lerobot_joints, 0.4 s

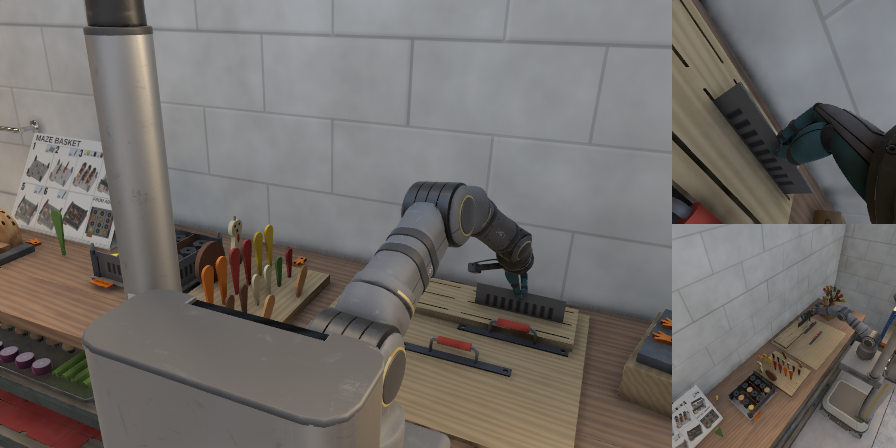R joints 5 61 -11 62 28 13 -38, 704 -123 74, 13 -21 -97, 99 5 12, 0, tips 12 33 104, 17 44 105, 3 44 105. Torso joints 582. Base. Camera -412 -196 657, 84 39 -38, 42 -91 1
{"j1.pos": 5.2, "j2.pos": 60.7, "j3.pos": -10.7, "j4.pos": 62.2, "j5.pos": 27.8, "j6.pos": 13.0, "j7.pos": -37.7, "grip.pos": 0, "thumb_x.pos": 12.4, "thumb_y.pos": 33.1, "thumb_z.pos": 104.2, "index_x.pos": 16.8, "index_y.pos": 43.8, "index_z.pos": 105.4, "middle_x.pos": 3.3, "middle_y.pos": 44.4, "middle_z.pos": 104.7, "t1.pos": 581.8, "forward.pos": 0.0, "left.pos": 0.0, "turn_left.pos": 0.0}

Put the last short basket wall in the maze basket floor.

{"j1.pos": 4.5, "j2.pos": 58.3, "j3.pos": -11.8, "j4.pos": 62.7, "j5.pos": 27.4, "j6.pos": 14.9, "j7.pos": -36.8, "grip.pos": 0, "thumb_x.pos": 13.8, "thumb_y.pos": 44.8, "thumb_z.pos": 100.0, "index_x.pos": 16.5, "index_y.pos": 33.1, "index_z.pos": 100.8, "middle_x.pos": 3.5, "middle_y.pos": 41.9, "middle_z.pos": 103.5, "t1.pos": 581.9, "forward.pos": 0.0, "left.pos": 0.0, "turn_left.pos": 0.0}
